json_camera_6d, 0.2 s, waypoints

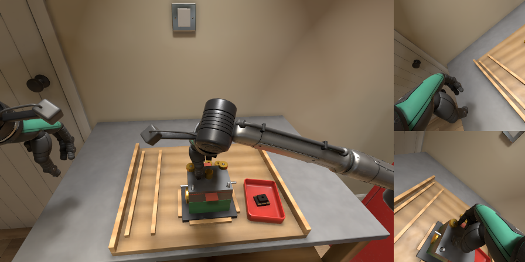R 2 93 483, -2 82 57, -9 -57 82, 16, tips 15 26 124, 15 70 126, 7 43 74, -10 40 66, -21 39 60. L -295 68 421, -1 82 57, 10 57 -82, 35, tips 15 -22 125, 24 -72 126, 7 -72 126, -10 -41 66, -21 -39 59. Base. Camera 485, 1 -82 -57
{"right": {"position": [0.002, 0.093, 0.483], "rotation": [-0.996, 0.037, -0.083, -0.089, -0.570, 0.817], "gripper": 0.016, "thumb": [0.015, 0.026, 0.124], "index": [0.015, 0.070, 0.126], "middle": [0.007, 0.043, 0.074], "ring": [-0.010, 0.040, 0.066], "little": [-0.021, 0.039, 0.060]}, "left": {"position": [-0.295, 0.068, 0.421], "rotation": [0.995, -0.047, 0.085, 0.096, 0.566, -0.819], "gripper": 0.035, "thumb": [0.015, -0.022, 0.125], "index": [0.024, -0.072, 0.126], "middle": [0.007, -0.072, 0.126], "ring": [-0.010, -0.041, 0.066], "little": [-0.021, -0.039, 0.059]}, "base": [0.000, 0.000, 0.000]}

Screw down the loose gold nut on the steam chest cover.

{"right": {"position": [0.000, 0.079, 0.503], "rotation": [-0.996, 0.038, -0.081, -0.088, -0.568, 0.818], "gripper": 0.015, "thumb": [0.015, 0.026, 0.124], "index": [0.015, 0.067, 0.126], "middle": [0.007, 0.043, 0.074], "ring": [-0.010, 0.040, 0.066], "little": [-0.021, 0.039, 0.060]}, "left": {"position": [-0.295, 0.068, 0.420], "rotation": [0.995, -0.047, 0.085, 0.096, 0.567, -0.818], "gripper": 0.035, "thumb": [0.015, -0.022, 0.125], "index": [0.023, -0.072, 0.126], "middle": [0.007, -0.072, 0.126], "ring": [-0.010, -0.041, 0.066], "little": [-0.021, -0.040, 0.059]}, "base": [0.000, 0.000, 0.000]}
